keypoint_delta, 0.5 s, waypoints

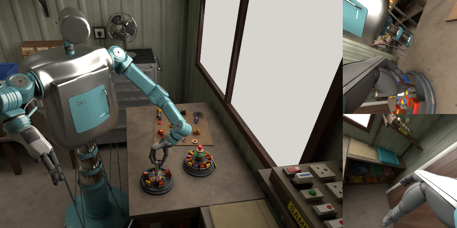R -344 523 513, 0 100 0, 79 0 -62, 96, tips 15 -12 123, 21 106 124, 4 106 125. L -42 873 914, -4 95 -31, 99 0 -14, 13, tips 15 -32 124, 23 -60 126, 6 -61 125. Base. Camera 960, 1 54 84, 100 -2 0

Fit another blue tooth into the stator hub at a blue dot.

R500500500499501499499501499 L500507497486502510512501505t502482494i498510497m500508497 B500500500
